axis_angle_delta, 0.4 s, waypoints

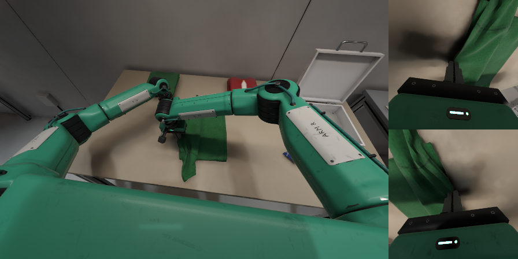R 517 146 833, 10 -12 -99, 1 99 -13, 3. L 626 172 834, -12 -35 -93, 3 -94 35, 2. Base. Head 8 55. Camera 128 12 1474, 56 8 -82, 14 -99 0

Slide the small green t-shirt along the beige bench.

right position: 0.0 5.2 5.0; rotation: -0.99 -0.17 0.00 2.1; gripper: 0.1
left position: -0.1 4.9 4.9; rotation: 0.97 -0.26 0.01 4.4; gripper: 0.0
base: 0.0 0.1 0.0
